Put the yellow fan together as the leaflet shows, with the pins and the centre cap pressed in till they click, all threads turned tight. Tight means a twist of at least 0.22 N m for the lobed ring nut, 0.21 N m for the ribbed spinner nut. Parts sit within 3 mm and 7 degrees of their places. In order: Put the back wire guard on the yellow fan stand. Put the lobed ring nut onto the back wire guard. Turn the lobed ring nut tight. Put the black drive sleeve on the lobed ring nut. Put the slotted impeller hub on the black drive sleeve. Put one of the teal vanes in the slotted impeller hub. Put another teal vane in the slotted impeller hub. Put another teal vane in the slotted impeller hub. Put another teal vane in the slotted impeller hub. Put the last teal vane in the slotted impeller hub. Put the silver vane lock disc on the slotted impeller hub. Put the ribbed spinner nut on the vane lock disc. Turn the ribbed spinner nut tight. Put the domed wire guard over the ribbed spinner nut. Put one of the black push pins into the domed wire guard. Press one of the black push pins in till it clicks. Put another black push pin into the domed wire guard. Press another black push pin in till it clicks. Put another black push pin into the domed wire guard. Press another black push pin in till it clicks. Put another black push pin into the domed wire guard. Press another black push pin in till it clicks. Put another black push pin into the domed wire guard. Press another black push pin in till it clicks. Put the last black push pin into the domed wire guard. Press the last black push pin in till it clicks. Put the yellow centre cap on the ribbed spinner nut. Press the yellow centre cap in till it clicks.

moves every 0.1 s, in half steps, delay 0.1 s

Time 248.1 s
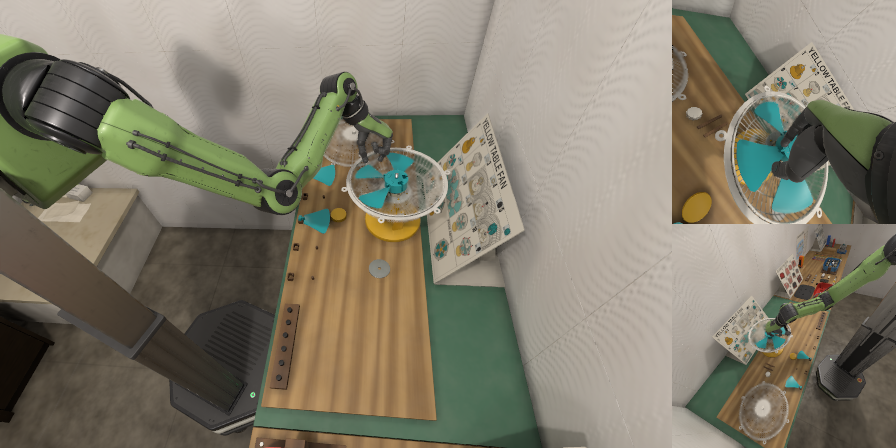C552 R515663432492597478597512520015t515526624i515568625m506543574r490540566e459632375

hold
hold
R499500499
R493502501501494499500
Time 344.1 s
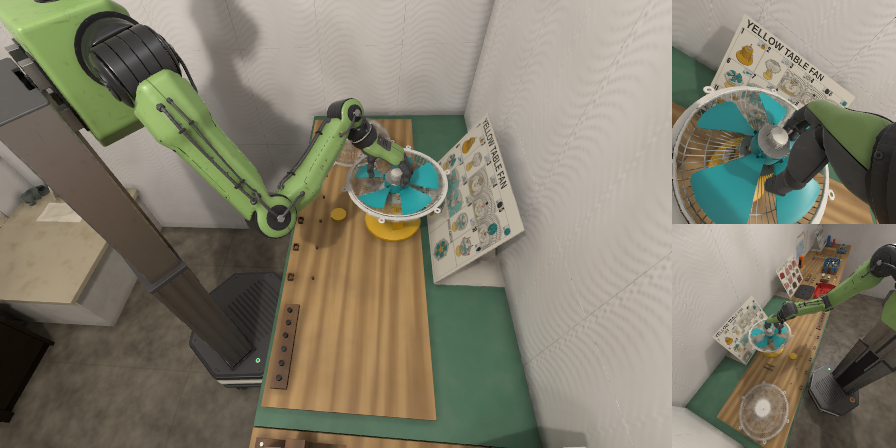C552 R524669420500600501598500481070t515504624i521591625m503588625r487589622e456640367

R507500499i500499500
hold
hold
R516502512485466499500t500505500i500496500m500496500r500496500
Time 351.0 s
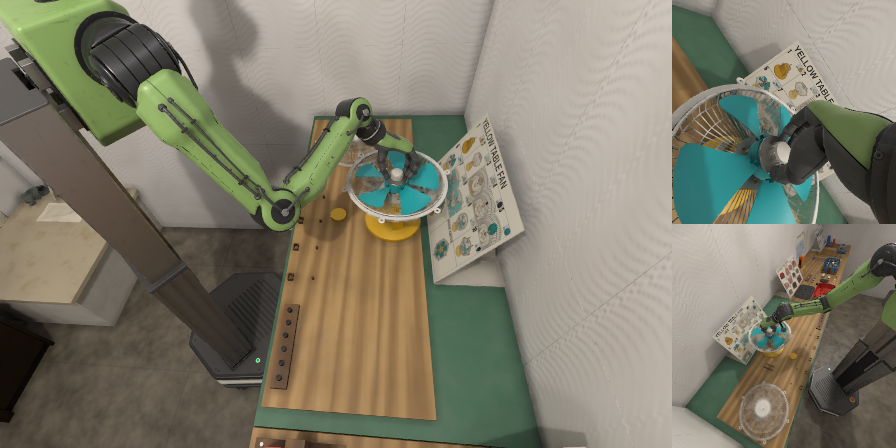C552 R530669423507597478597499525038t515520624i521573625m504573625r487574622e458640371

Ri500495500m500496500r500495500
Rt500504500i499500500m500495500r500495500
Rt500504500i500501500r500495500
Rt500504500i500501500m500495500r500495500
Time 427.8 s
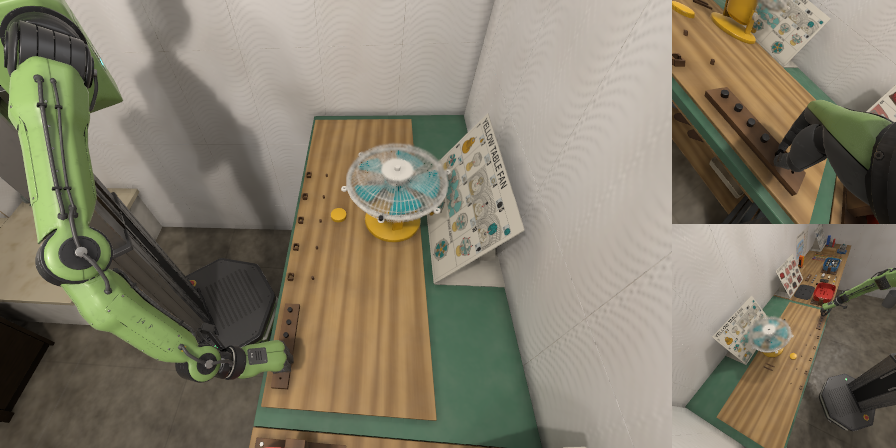C552 R453714312511599503595488528000t515537625i516559626m506544573r490540565e387614326

R500472500500482500500t501510496i502489496m500500497r500500497
R498474500500484500500t501509497i501491497m500500497
R498482500500488500500i501491497m500500497r500500497
R500490500m500500497
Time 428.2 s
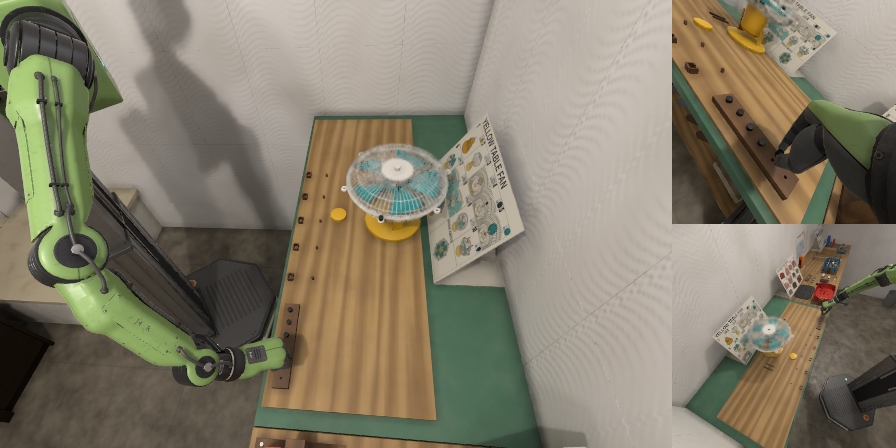C552 R453710312511599505592488538000t515537625i516559626m506544569r490540561e388610324

Rm500500497r500501497
R500500502
Rm500500497
R502496500r500501499
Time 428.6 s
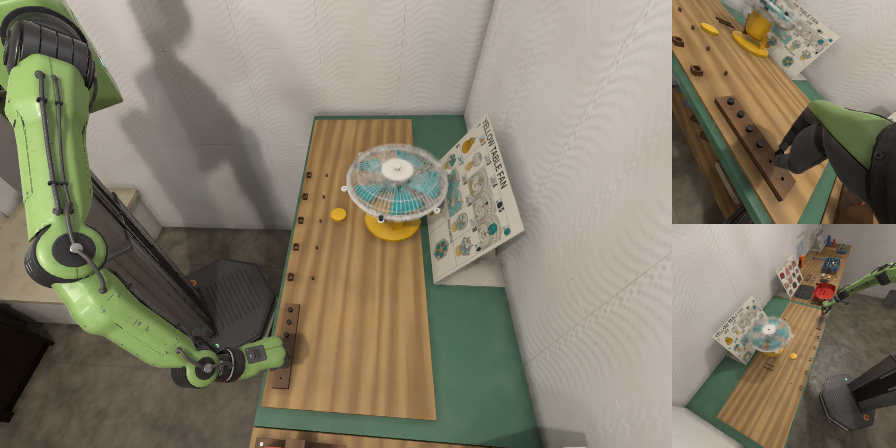C552 R453708312511599505590488541000t515537625i516559626m506544566r490541558e389609323

R509482496502496500500
R521466491504494501500
R533444483506490501500
R542426477506488501500
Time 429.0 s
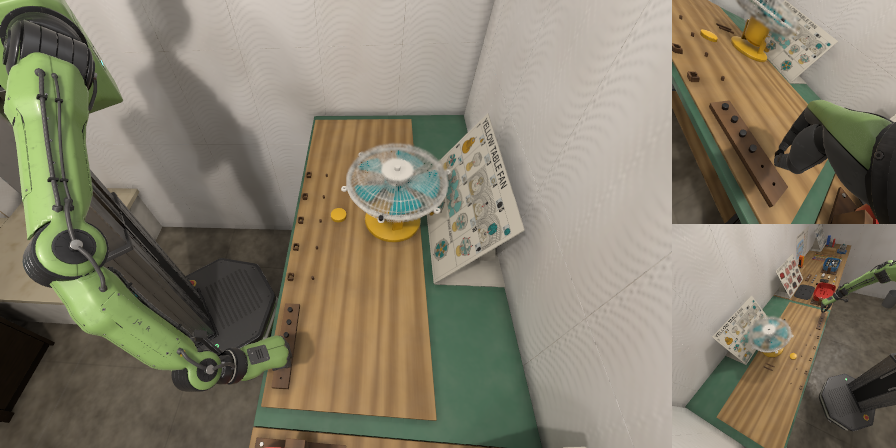C552 R456703311511599507589487544000t515537625i516559626m506544564r490542557e391606322

R549414477505486503500
R549410477503488505500
R549408477503488505500
R548406479501490506500
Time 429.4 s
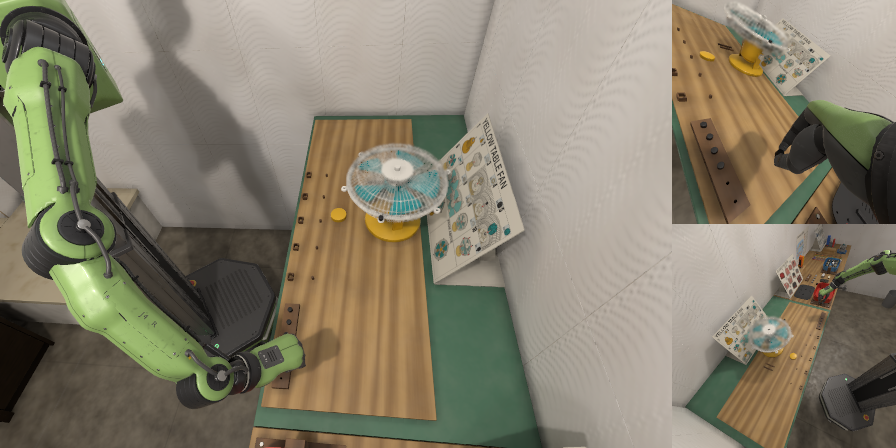C552 R465687306508599511585488551000t515537625i516559626m506544564r490542557e400596321

R548408479499490506500t502511497i502490497m500501500r500501499
R548408480496492507500t502510497
R547406482494494507500
R547406482492496506500
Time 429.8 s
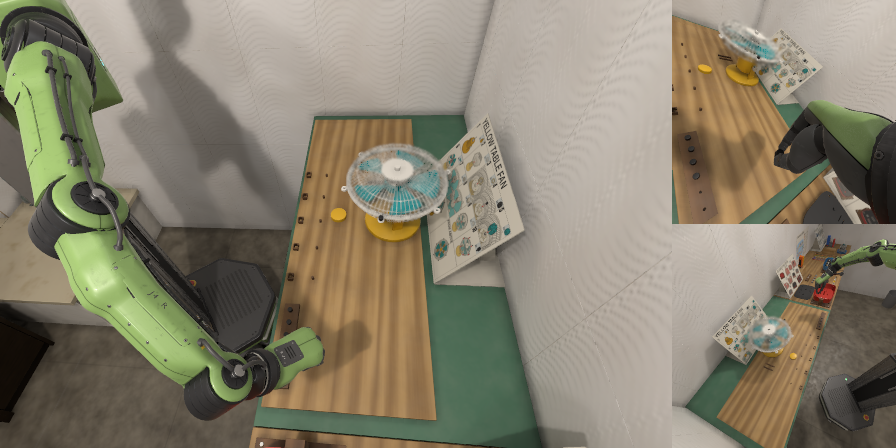C552 R476665301501600510582493557000t515537625i516559626m506545564r490543556e411586322

R543412483490498506500
R538422488490498506500
R527442492493500504500
R515464495
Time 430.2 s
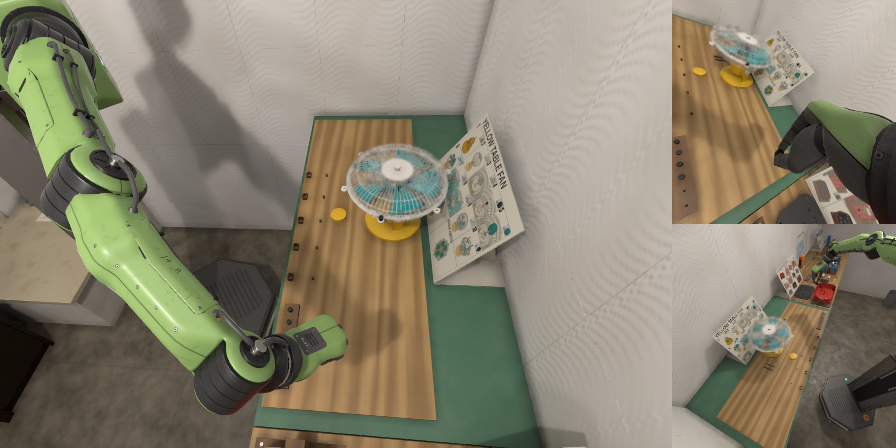C552 R485647298497600503581501559001t515537625i516559626m506545564r490543556e420577326

R507484497498500501500
hold
hold
hold
B501500501
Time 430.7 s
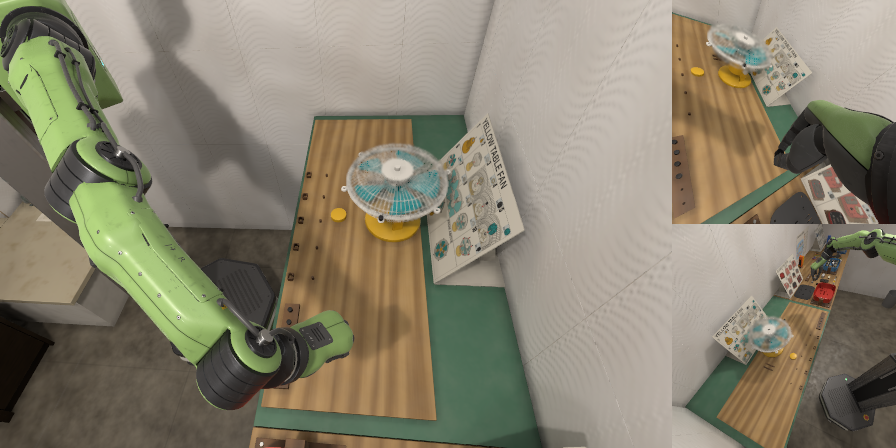C552 R487644297496600501581502559001t515537625i516559626m506545564r490543556e422575327

B509500510
B521500527
R507500506 B535501546
R515502514 B546503560
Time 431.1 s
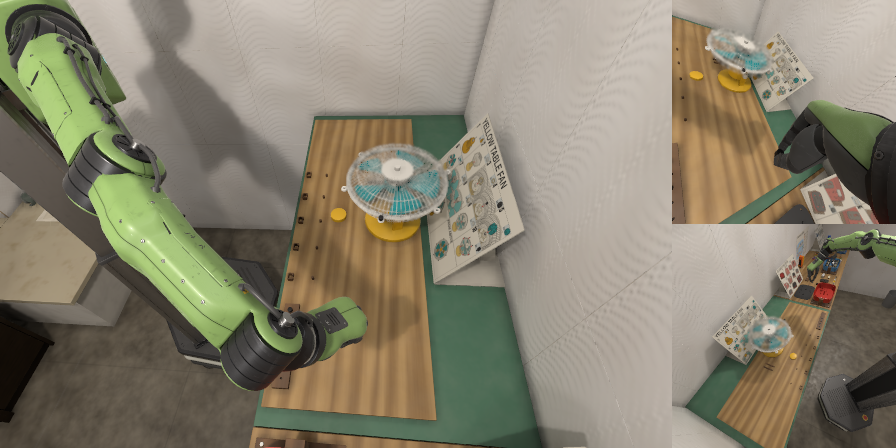C552 R495644306497600502578501562001t515537625i516559626m506545564r490543556e428575332

B553503568
R508498513 B555504568
B552503564
B545503556
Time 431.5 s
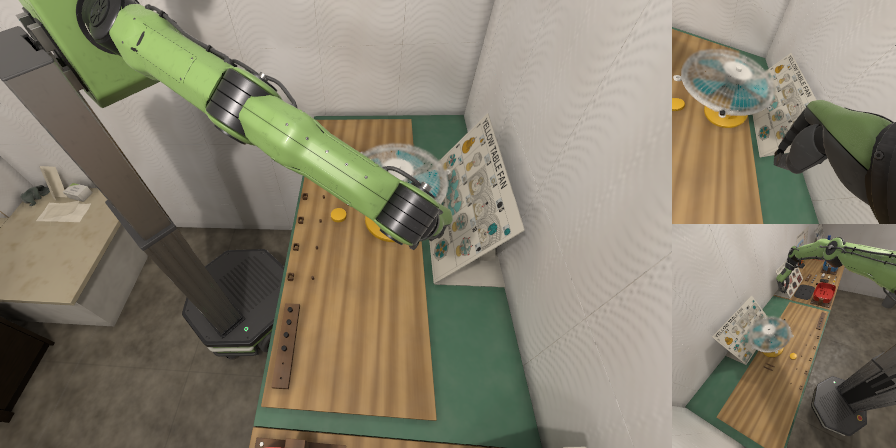C552 R536644356495600501564503577001t515537625i516559626m506545564r490543556e460575364

R490498492 B535502542
R493498491501500498500 B522501526
B508501511
R492498487t502509498i501490497 B500501511
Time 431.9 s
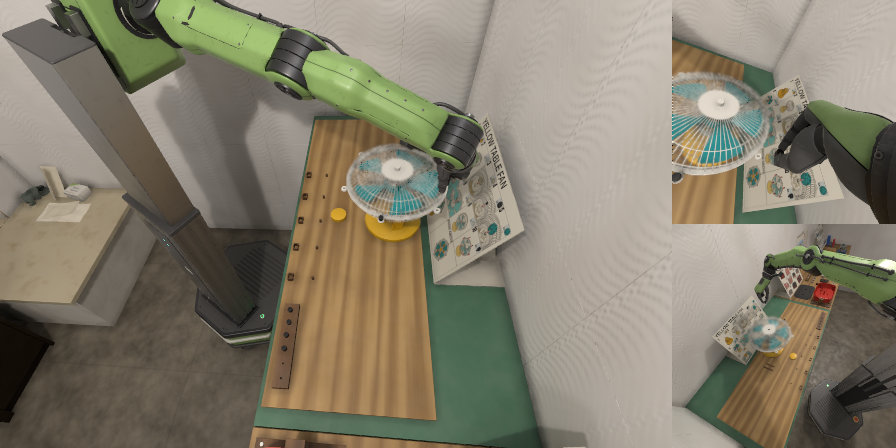C552 R552644387496600499555503583001t515537625i516559626m506545564r490543556e480575391

B499501518
B500501521
hold
hold
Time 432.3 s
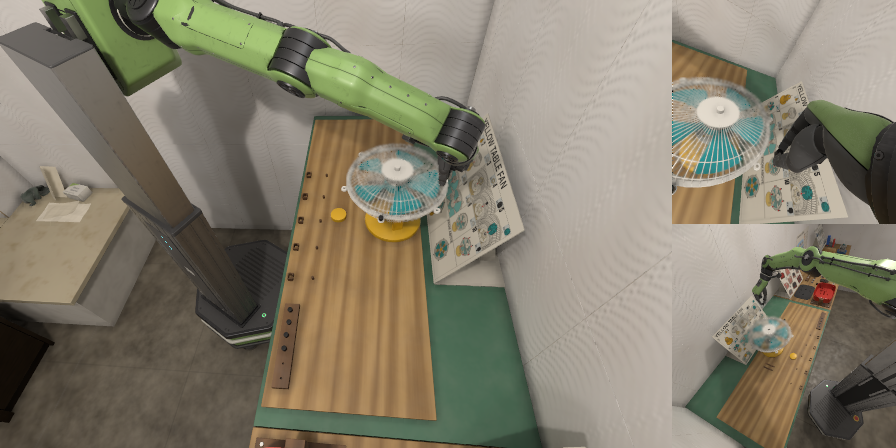C552 R553644393496600500551502586001t516536625i516559626m506545564r490543556e482575396

hold
hold
hold
hold
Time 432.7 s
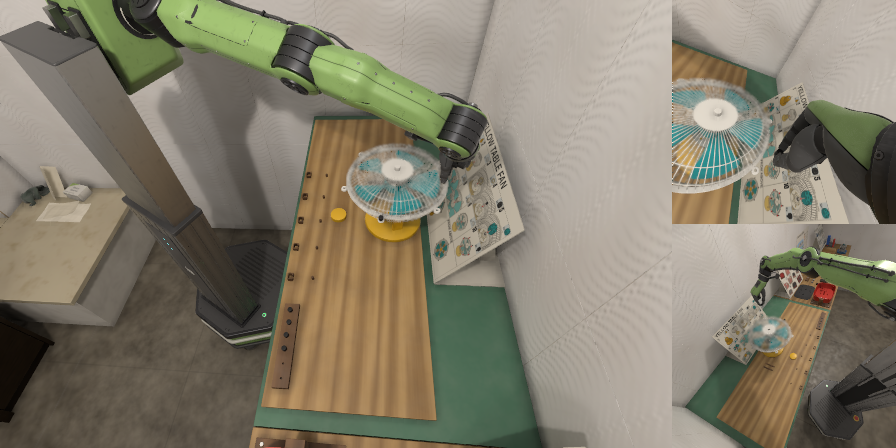C552 R553644393496600500551502586001t516536625i516559626m506545564r490543556e482575396

hold
R502500504
hold
hold
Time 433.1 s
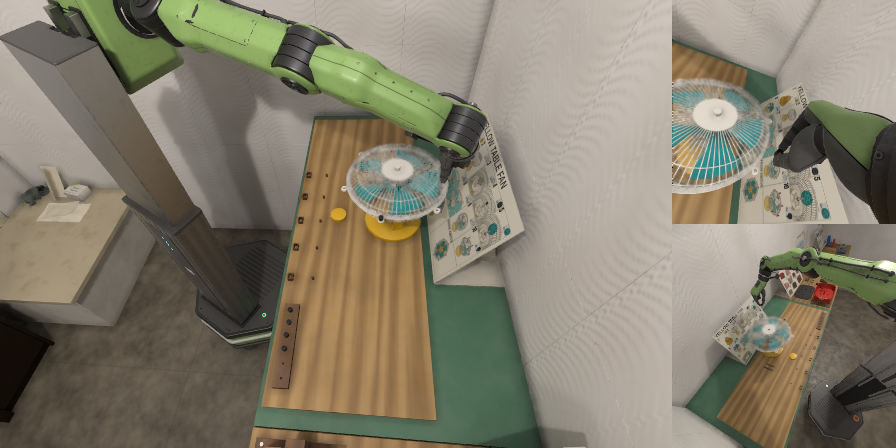C552 R554644394496600500551502586001t516536625i516559626m506545564r490543556e482575396

R498500499 B500500500
R499510502e500512500
R500528503e500528500
R500544500e500542500
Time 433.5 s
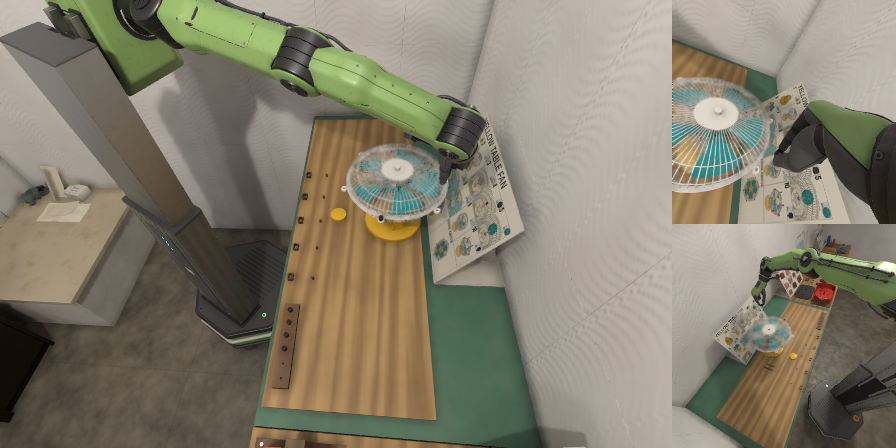C552 R553645393496600500551502586001t516536625i516559626m506545564r490543556e482576396

R501550498e498546499
R501550498e498546499
R500544500e500544500
R499532502e502538501
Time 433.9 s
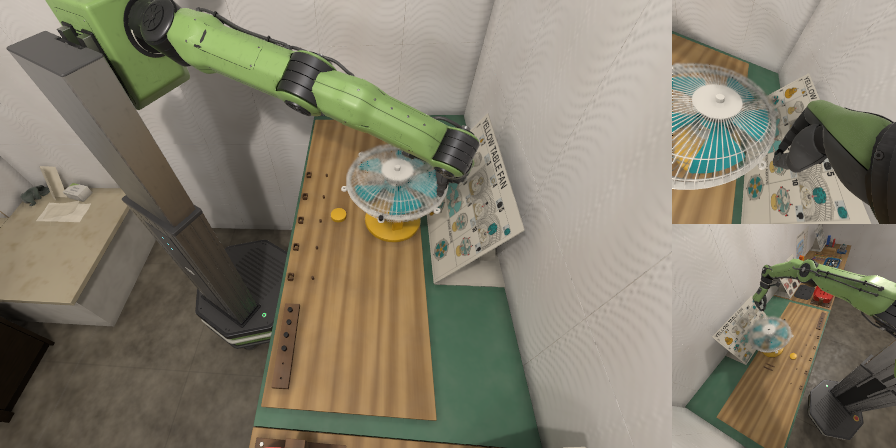C552 R554655393496600500552502586001t516536625i516559626m506545564r490543556e482586396

hold
hold
Rt500509497
hold
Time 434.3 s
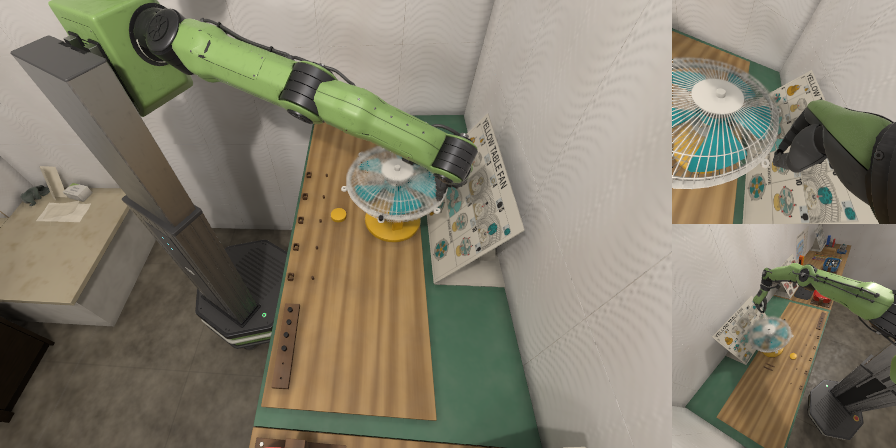C552 R554659393496600500551502586001t516536625i516559626m506545564r490543556e482590396

hold
R503506502500504500500
R505514504500508500500
R504520505500510500500
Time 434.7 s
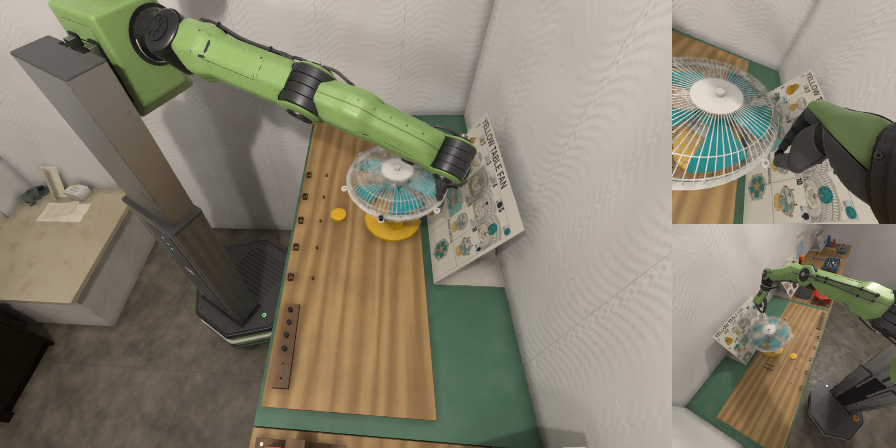C552 R554660394496600500553502585001t515536625i516559626m506545564r490543556e482590396

R502524501500510500500
R500524500500510500500
R500518500500508500500
R500510500
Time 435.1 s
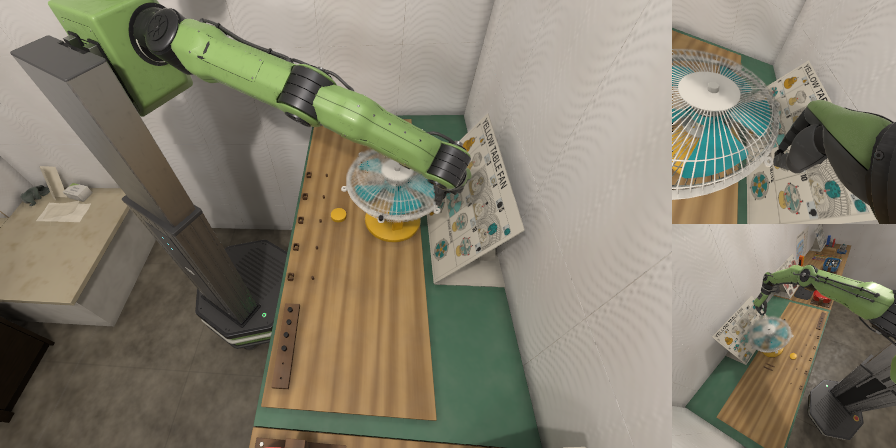C552 R554665394496600500559502581001t515536625i516559626m506545564r490543556e482591395

hold
hold
hold
R497508498499502502500
R494516498
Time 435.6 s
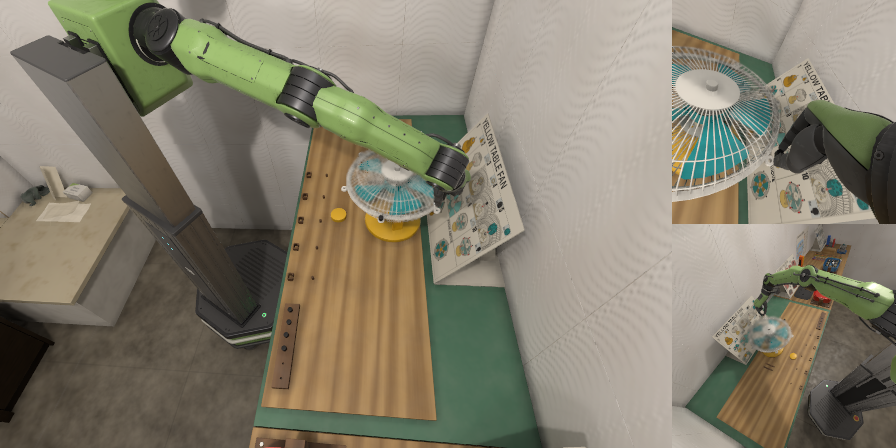C552 R554665394496600500560502580001t515536625i516559626m506545564r490543556e481592395

R496518499499504502500
R500514500499506502500
hold
R502502501500502500500
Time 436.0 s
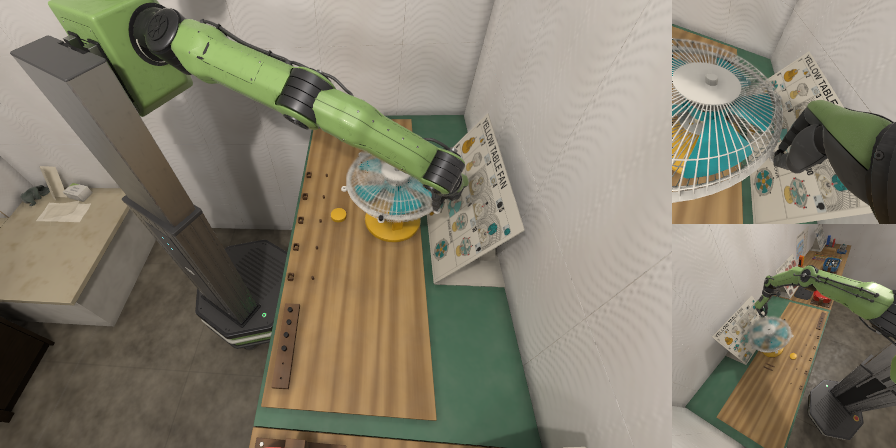C552 R554669394495600499563504578001t515536625i516559626m506545564r490543556e481592394

hold
hold
R500502500500502500500
R502504501500504500500
R502506501500506500500
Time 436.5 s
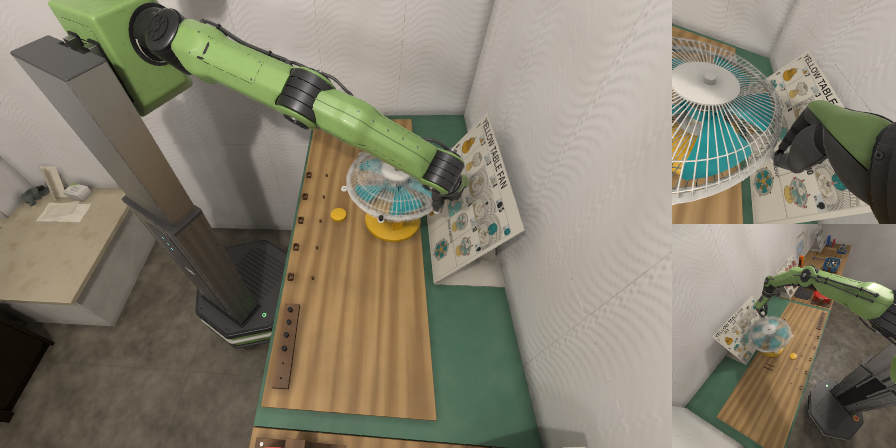C552 R554669394495600499564504577001t515536625i516559626m506545564r490543556e481592394

R502504501
R502504501500504500500
R502506501
R500504500500502500500
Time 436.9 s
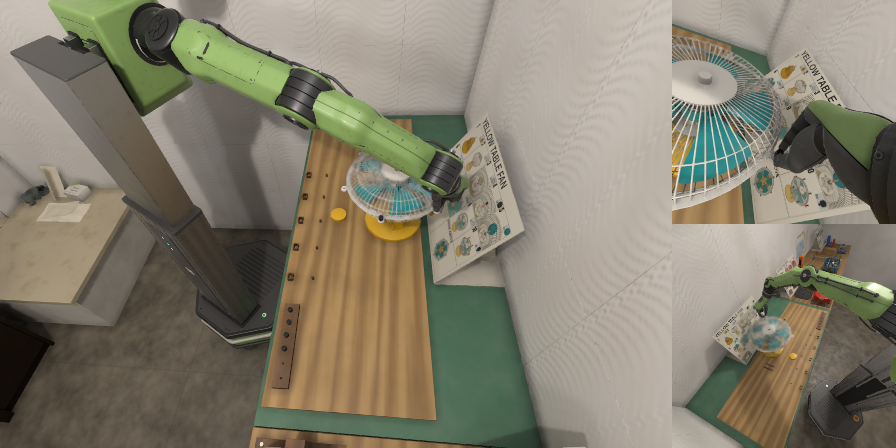C552 R554670394495600500566504575001t515536625i516559626m506545564r490543556e481592394

Rt501510497i502489496
Rt501512496i502487495
Rt501514496i502486495m500500499
Rt502518493i503483493
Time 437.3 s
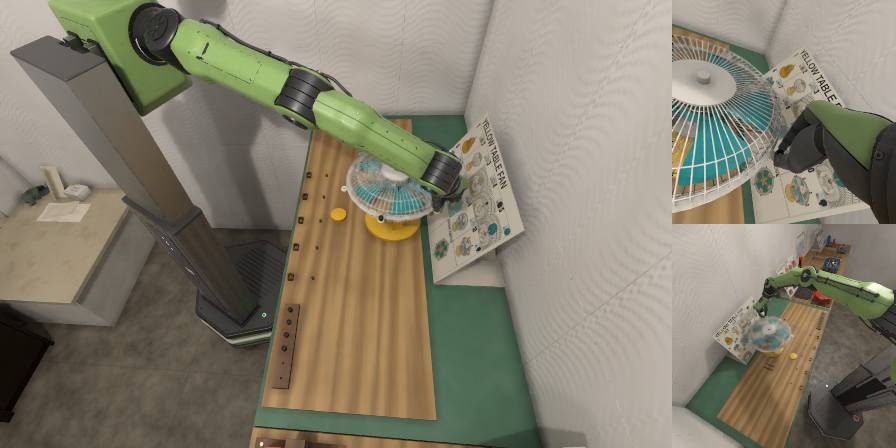C552 R554671394495600500567504574001t515536625i516558626m506545564r490543556e481592394

R498506499500502500500t503527489i504475489
R498508499t504530487i505472487
R499510502502504501500i504472486
R497510500t505528488i503471486
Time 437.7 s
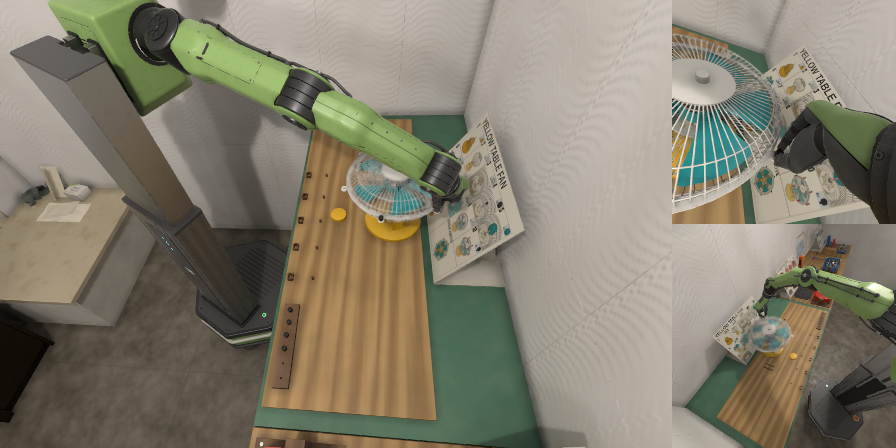C552 R554671394495600500568503573000t514538624i518558626m506545563r490543556e481592394

R498510499
hold
hold
R498504499t508528488
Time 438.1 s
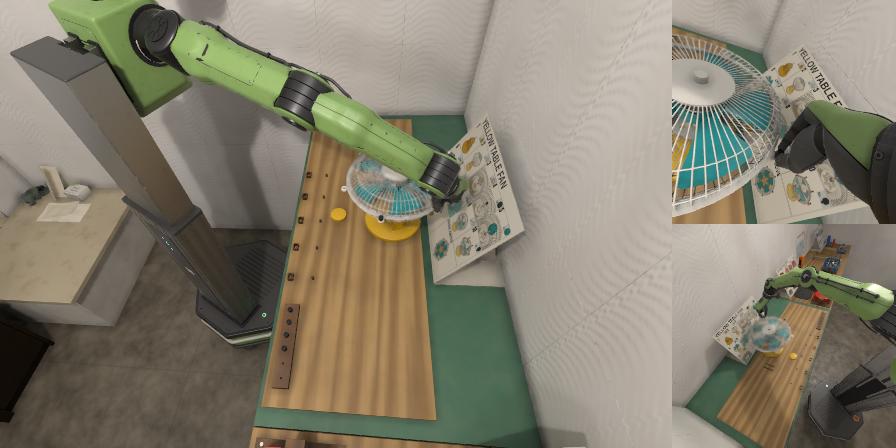C552 R554671394495600500569503573000t513538624i517558626m506545563r490543556e481593394

hold
hold
R497500500498498499500
R498498499
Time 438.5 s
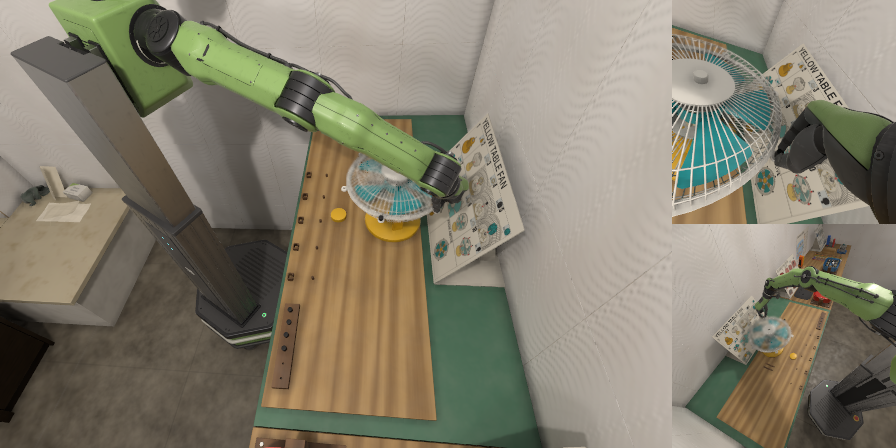C552 R554671394495600501569503573000t514537625i517558626m506545563r490543556e481593394

R500502500
R500504500500502500500t505522492i503479491
Rt505523491i503477490
R499504502502500501500t506526489i504474488
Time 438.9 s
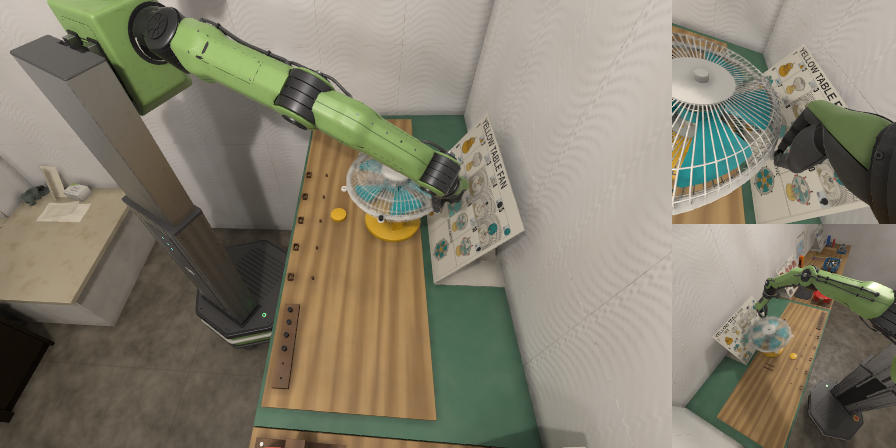C552 R554671394495600500569503573000t515537625i517558626m506545563r490543556e480592394

R499504502502498501500t506529487i506472486
Rt505529487
R497504500500496500500
hold
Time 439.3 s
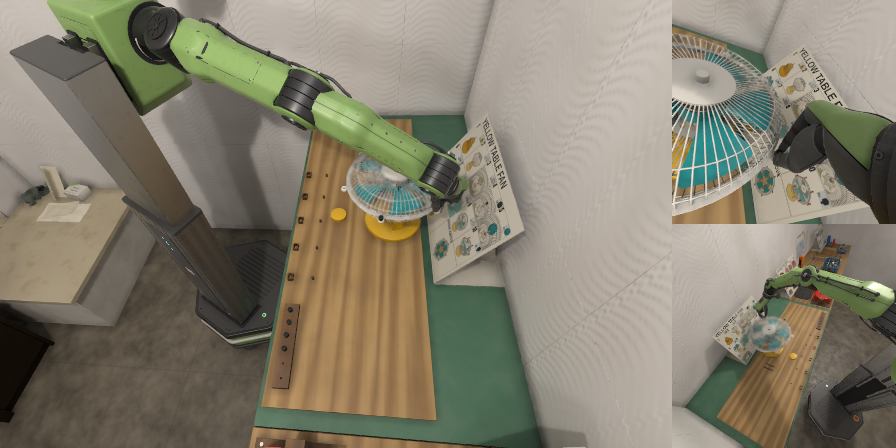C552 R554671394495600500568503573000t517537625i516558625m506545563r490543556e480592394

R498504499
R497504498500500503500
R500504497500502503500
R500504497500504500500
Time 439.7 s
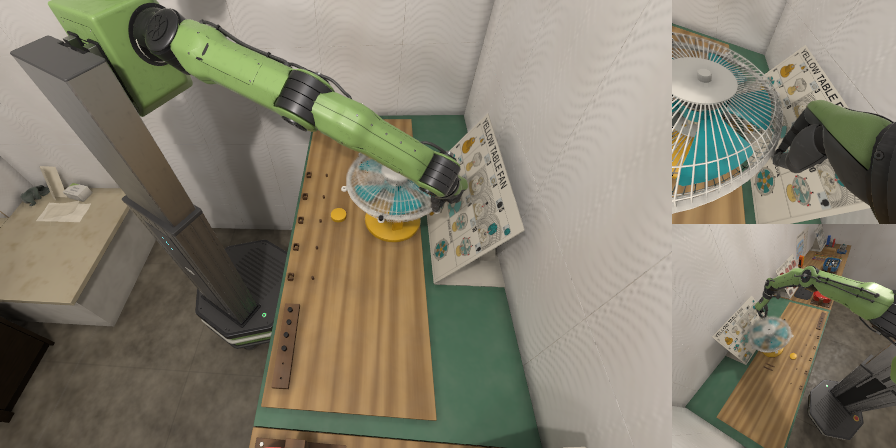C552 R554671394495600500567503574000t517537625i516558625m506545563r490543556e481593394

R501504498t503528487
R500504500500502500500
R499506502
R497508500
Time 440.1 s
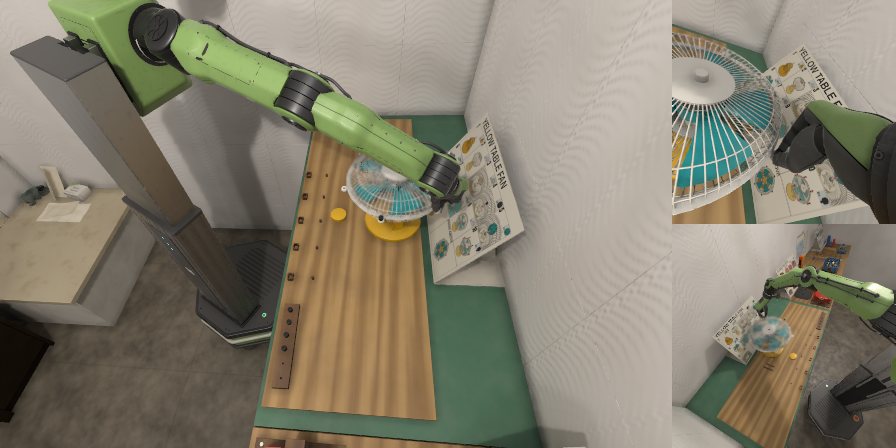C552 R554672394495600500569503573000t518537625i516558625m506545563r490543556e480593394

hold
R497506500t502528488
R497502500500498500500
R500498500500496500500
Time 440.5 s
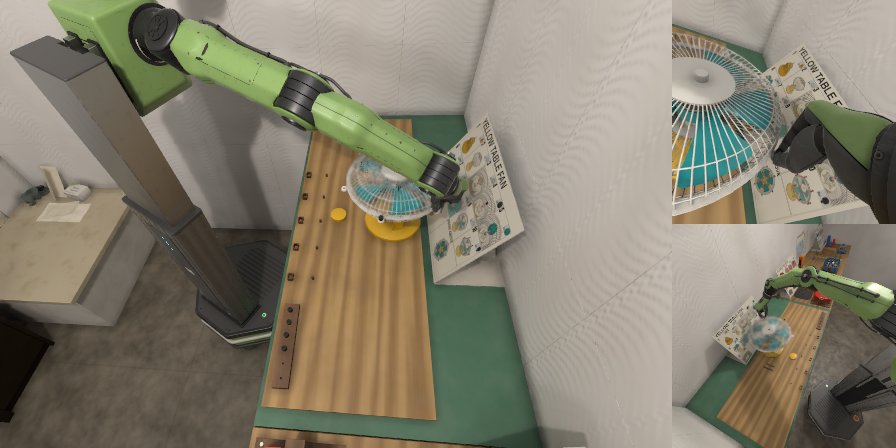C552 R554672394495600500569503572000t518537625i516558625m506545563r490543556e480593394

R500498500
Rt501526489i505475488
Rt500523491i504477490
Rt499514495i503485494r500501499
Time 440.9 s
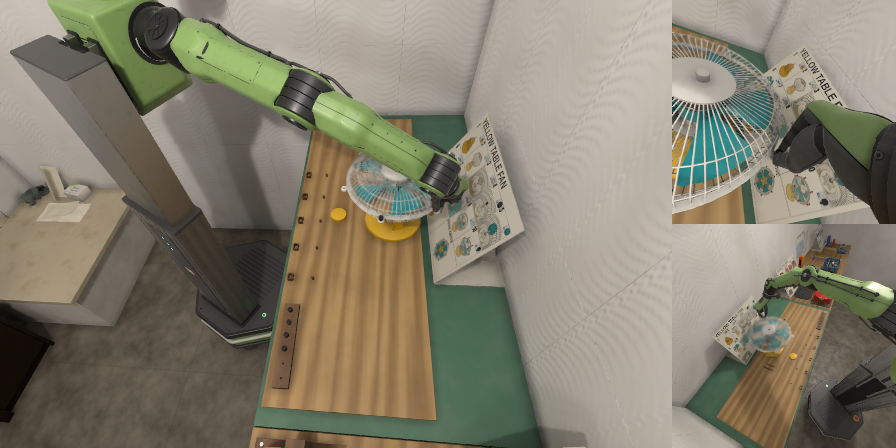C552 R554671394496600500568503574000t517537625i516557625m506545563r490543556e480592394

Ri502486495
R499504502502502501500
R497508500t501514496
R498510499499504502500t502516495i503484494r500499500
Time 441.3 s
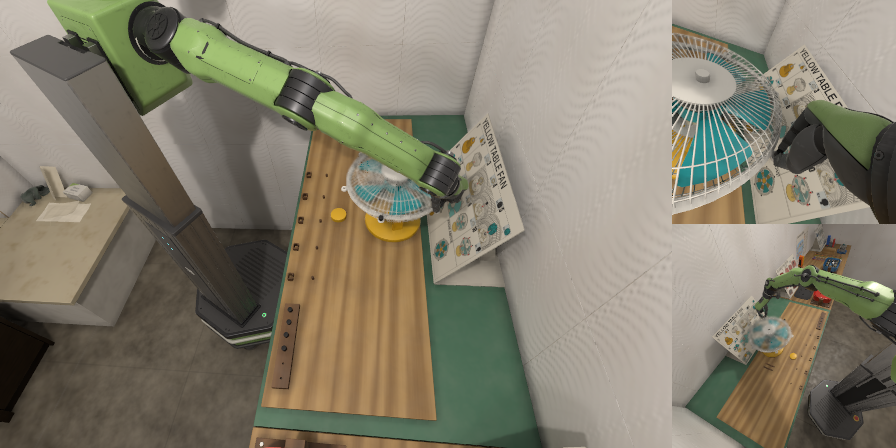C552 R554671394496600500568503573000t516536625i516558626m506545563r490544555e480592394

R501512498499506502500t502518494i503481493
Rt503521492i504479491
R499510502t503524490i504477489
R498510503500498500500t504527489i505474488
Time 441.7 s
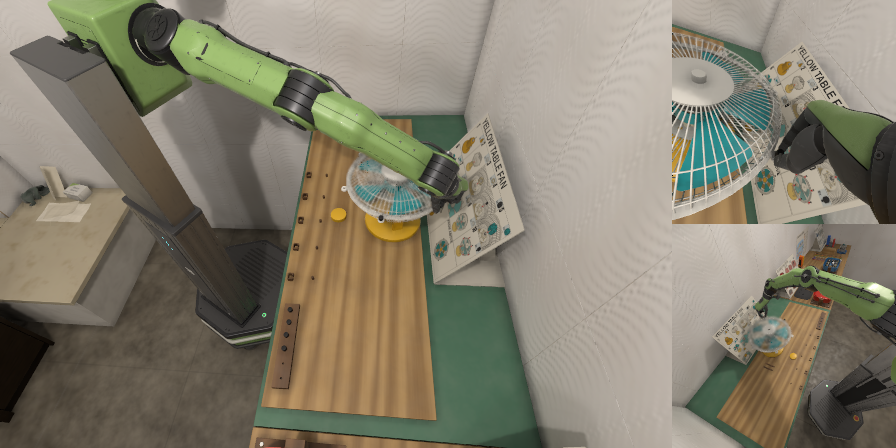C552 R554672394495600500570503571000t515536625i516558625m506545563r490543555e481593394

R495510504500494500500t504529487i505472486
R494510501
R494510498500496500500t505528488
R495508496
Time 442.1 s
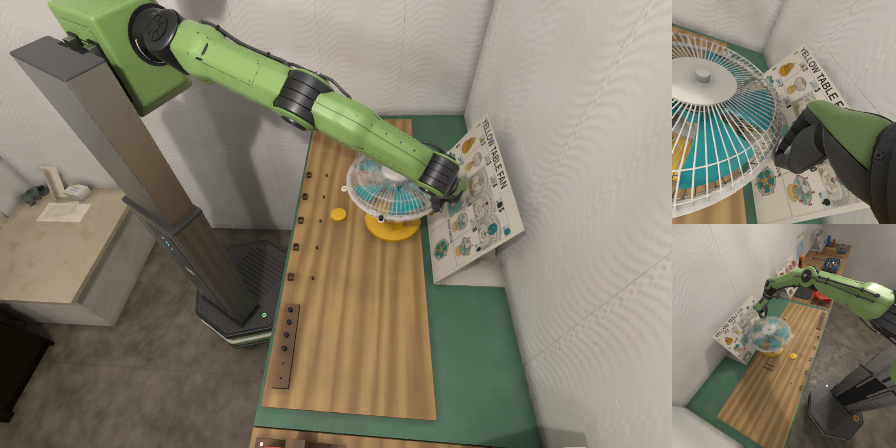C552 R554672394495600500568503573000t514537625i517557625m506545563r490543555e481593394

R496508495502502501500
R499508494502504501500
R499508494500506500500
R502510497499506502500
